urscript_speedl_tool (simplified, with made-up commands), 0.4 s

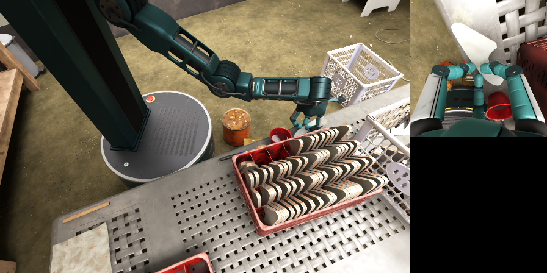R 304 679 507, 3 100 -3, -48 -2 -88, 13, tips 0 -16 150, 11 6 147, -14 8 149. Camera 697, -8 81 58, 99 10 0

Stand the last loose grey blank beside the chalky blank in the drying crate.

speedl(in_tool([-0.009, 0.001, -0.003, 0.03, 0.01, -0.68]), a=5)
rq_move(202)
set_thumb([0.000, -0.016, 0.006])
set_index([0.025, 0.015, 0.011])
set_middle([-0.019, 0.012, 0.009])
